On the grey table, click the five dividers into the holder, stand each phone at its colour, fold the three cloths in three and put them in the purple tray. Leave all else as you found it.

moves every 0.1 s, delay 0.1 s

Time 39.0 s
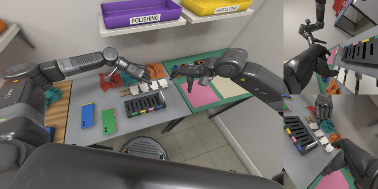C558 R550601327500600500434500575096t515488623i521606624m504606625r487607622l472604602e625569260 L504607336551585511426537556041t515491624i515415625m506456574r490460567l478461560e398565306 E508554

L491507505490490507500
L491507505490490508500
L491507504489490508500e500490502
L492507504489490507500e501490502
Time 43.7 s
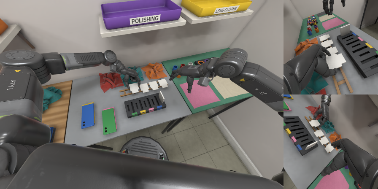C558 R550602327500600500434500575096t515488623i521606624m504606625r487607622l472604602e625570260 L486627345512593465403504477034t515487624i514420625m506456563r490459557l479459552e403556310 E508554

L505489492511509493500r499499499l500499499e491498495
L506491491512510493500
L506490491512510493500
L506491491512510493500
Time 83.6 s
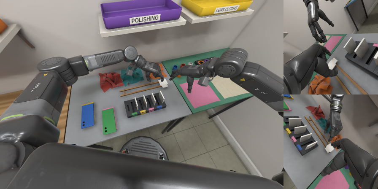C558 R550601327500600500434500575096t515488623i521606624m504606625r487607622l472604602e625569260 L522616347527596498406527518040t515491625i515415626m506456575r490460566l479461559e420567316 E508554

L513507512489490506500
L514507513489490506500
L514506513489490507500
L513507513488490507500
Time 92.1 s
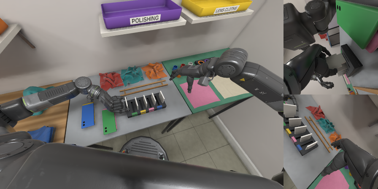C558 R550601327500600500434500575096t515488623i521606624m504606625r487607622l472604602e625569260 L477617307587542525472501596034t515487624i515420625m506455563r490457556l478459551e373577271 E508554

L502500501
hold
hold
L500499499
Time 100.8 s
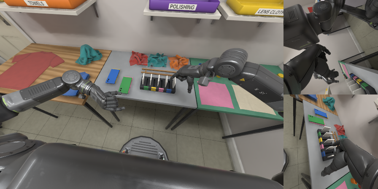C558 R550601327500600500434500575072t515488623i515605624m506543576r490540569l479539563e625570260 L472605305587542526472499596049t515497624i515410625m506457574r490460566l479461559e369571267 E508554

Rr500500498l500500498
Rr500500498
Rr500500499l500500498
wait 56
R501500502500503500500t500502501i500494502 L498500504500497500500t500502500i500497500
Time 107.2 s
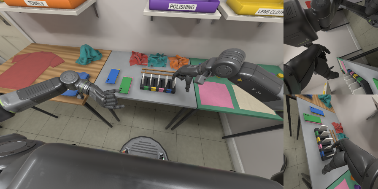C558 R550602329500600500441500581057t515496624i515591626m506544574r490540566l478539560e625570261 L470606310584542534463499593055t515501624i515405626m506457574r490460566l479461559e368569265 E508554

R502504513500514500500i500499500 L487505522499486501500
R502503513500514500500 L487504522500486500500
R502503513500514500500t500497499 L487504523500485500500
R502504512501514500500t500504500i500489500m500500499r500500499l501501499 L488504522499485501500
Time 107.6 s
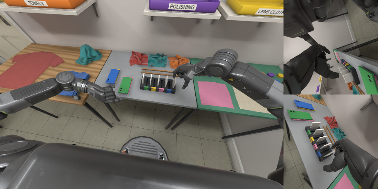C558 R551604335500600500459500591048t515503625i515589625m506544574r490540566l478539560e622572265 L464608320575544550445500583055t515501624i515405626m506457574r490460566l479461559e367566263 E508554

R502504512501515500500t500499499i500501500m500499500r499500500 L488505522499486501500
R502504512500514500500t500501499i500503500r500500501 L488504523500486501500e499502495
R502504513500514500500m500500501r500500501 L488504523500486500500e499504495
R502504513500514500500t500501500 L488504522499486500500e499504495
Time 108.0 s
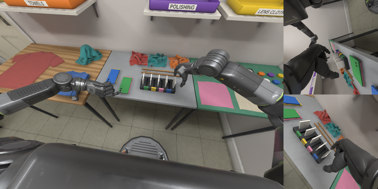C558 R552606341500600500482500598047t515504624i515589626m506543574r490540566l479540559e618574270 L457611332561545565427501568055t515501624i515405626m506457574r490460566l479461559e366565260 E508554

R501504512500514500500 L487504523499485501500e500505496
R502503512500514499500 L488504523499485501500e501508497
R502504512500514499500 L489504522500486501500e502511497
R502506511501513500500 L489504522500486501500e502510498
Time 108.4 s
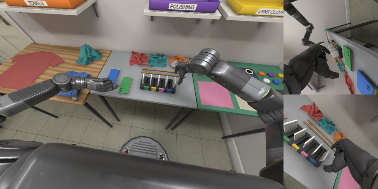C558 R553608346500600499501501600047t515505624i515589625m506544575r490540566l479540559e615575273 L452613341547547575415501553055t515501624i515405626m506457574r490460566l479461559e366568259 E508554

R502508510501511500500 L488504523499485500500
R502513506500508500500 L489504523499486500500
R502515504500505500500 L489503523500486501500
R501518501 L489503521500487501500
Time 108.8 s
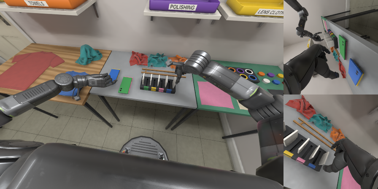C558 R553613350500600500516500599047t515505624i515589625m506544575r490540566l479540559e611578276 L446615352530548583406501534055t515501624i515405626m506457574r490460566l479461559e368571260 E508554

R501517500 L491503518500488501500
R501514499 L493502514499490501500
R501510499 L495501511500493500500
R501506499 L497500506500496500500
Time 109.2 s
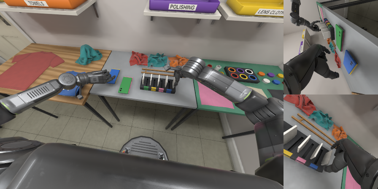C558 R553620350500600500517500599047t515505624i515589625m506544575r490540566l479540559e610581276 L442617360516549586402500518055t515501624i515405626m506457574r490460566l479461559e368571263 E508554

hold
hold
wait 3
L501499498
hold
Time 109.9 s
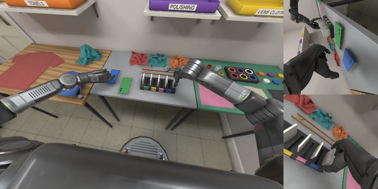C558 R553621350500600500516500599047t515505624i515589625m506544575r490540566l479540559e610581275 L441617361514549586401500516055t515501624i515405626m506457574r490460566l479461559e369571263 E508554

hold
L501498499
R500499499
hold
Rt500504500i500495500
hold
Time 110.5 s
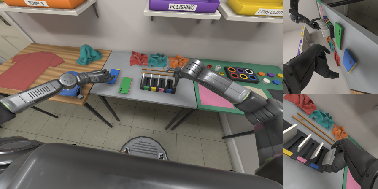C558 R553621350500600500516500599047t515505624i515589625m506544575r490540566l479540559e610581275 L441617361514549586401500516055t515501624i515405626m506457574r490460566l479461559e368571263 E508554

Rt500504500
Rt500504500i500495500
Rt500504500i500495500
Rt500504500i500495500
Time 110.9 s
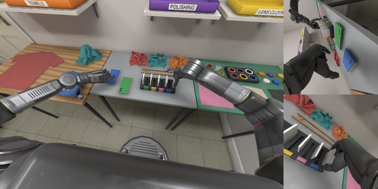C558 R553621350500600500516500599038t515510624i515582626m506544575r490540566l479540559e610581275 L441617361514549586401500516055t515501624i515405626m506457574r490460566l479461559e368571263 E508554

Rt500499500i500499500
Rt500515499i501484498m500500498r500500498l500500499
Rt502532494i503469493m500500497r500500497l500500497
Rt504545487i505458486m500500497
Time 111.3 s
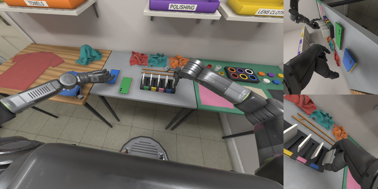C558 R553621350500600500516500599035t515511625i515579625m506544574r490540565l479540559e610581275 L441617361514549586401500516055t515501624i515405626m506457574r490460566l479461559e368571263 E508554

Rm500500497r500500497
Rt504545485i505457484m500500497r500500497l501501498
Ri503456484m500500497l501501498
Rt504544486m500500497r500500497l500501498
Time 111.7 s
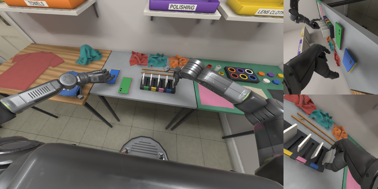C558 R553621350500600500517500599033t516514624i516580625m506544569r490540561l479540555e610581275 L441617361514549586401500516055t515501624i515405626m506457574r490460566l479461559e368571263 E508554

hold
Rm501500497r500501497l500500498
hold
Ri505456484m500500497r500501498l500501498
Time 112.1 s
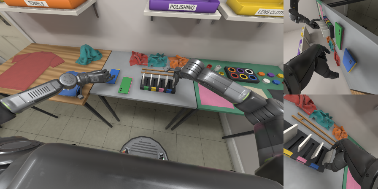C558 R553621350500600500516500599033t516514625i516579625m506544566r490540559l479541553e610581275 L441617361514549586401500516055t515501624i515405626m506457574r490460566l479461559e368571263 E508554

hold
Rm500501498r500501498l500501498
hold
R502499500
Rr499502500
hold
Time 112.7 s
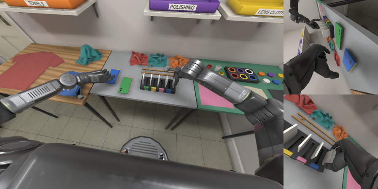C558 R553621350500600500516500599034t516513625i516579625m507545563r490542556l478542551e610581275 L441617361514549586401500516055t515501624i515405626m506457574r490460566l479461559e368571263 E508554

hold
R501500500
R501501500
R501502500
R501503500
hold
R501504500
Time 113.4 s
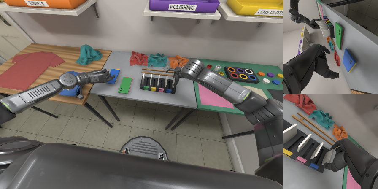C558 R553621351500600500516500599034t516513625i516579625m507545563r490543556l478542551e610581276 L441617361514549586401500516055t515501624i515405626m506457574r490460566l479461559e369571264 E508554

R501505500
R502506499
hold
R502506500
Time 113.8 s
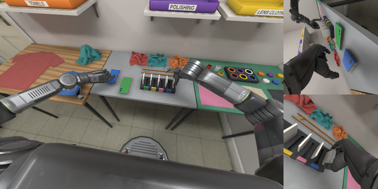C558 R553622351500600501516499599034t516513625i515579625m507545563r490543556l478542551e611582275 L441617361514549586401500516055t515501624i515405626m506457574r490460566l479461559e369571264 E508554

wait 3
R502507500
R502508500
R502509500
R502510500
hold
hold
R502511500
R502512500
hold
R502513500
R502514500
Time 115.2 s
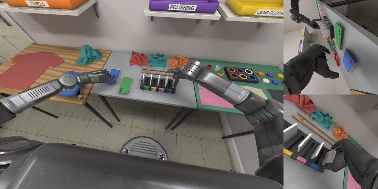C558 R553622351500600501516499599034t516512624i515578625m507545563r490543556l478542551e611582276 L441617361514548586401500516055t515501624i515405626m506457574r490460566l479461559e369571264 E508554

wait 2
R502510500
R502507500
R502504500
R502502500
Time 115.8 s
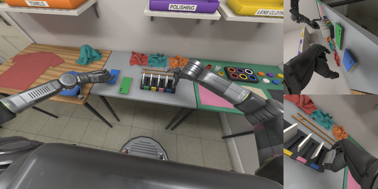C558 R553622351500600501516499599035t516512624i515578625m507545563r490543556l478542551e611582276 L441617361514549586401500516055t515501624i515405626m506457574r490460566l479461559e369571264 E508554

R501501500
R501500500
hold
R501500500
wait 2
Rt502539489i504464489m500500499r500500499
Rt501531494i503472494
R501499500t501522497i502480497
R502498499t500518498i501485498
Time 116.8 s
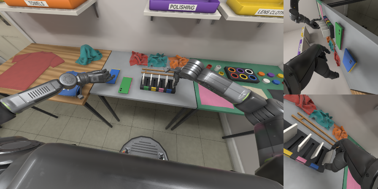C558 R553622350500600500516500599035t516511625i516578625m507545562r490543556l478542550e611581275 L441617361514549586401500516055t515501624i515405626m506457574r490460566l479461559e369571263 E508554

R501497499t500515498i501488498
R501497500t499512499i500490499
R501496500t499511499i500491499
R501495499t499510499i500492499m500500501l500500501
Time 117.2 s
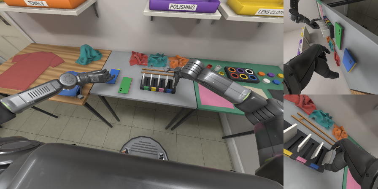C558 R553621350500600500516500599036t516511625i515579625m507545562r490543556l478542550e611581275 L441617361514549586401500516055t515501624i515405626m506457574r490460566l479461559e368571263 E508554

Rt500509499i500493499r500500501
Rt500508499m500500502r500499502l501499502
Rt500507500m500500502
Ri501493500m500499502r500499502l501499502
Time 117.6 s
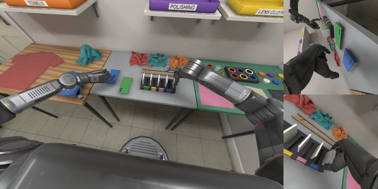C558 R553621350500600500516500599037t515511624i515579625m507545564r490542557l478541552e611581275 L441617361514549586401500516055t515501624i515405626m506457574r490460566l479461559e368571263 E508554

Rm500499502
R501498499t500504500i500497500m500500501
R501500499t500501500i499500500m500501499r500500499l500500499
R501501499t500499500i499501500
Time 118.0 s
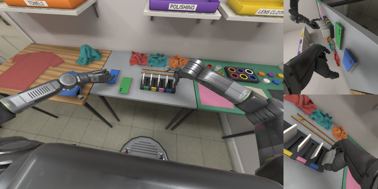C558 R553621350500600500516500599037t516510625i515580626m507544566r490542559l479541553e611581275 L441617361514549586401500516055t515501624i515405626m506457574r490460566l479461559e368571263 E508554

R501501499t500499500i500502500
Rt500498500i500502500
Rt500497500i500503500
Rt500493500i500508500m500499503r500500502l500500502
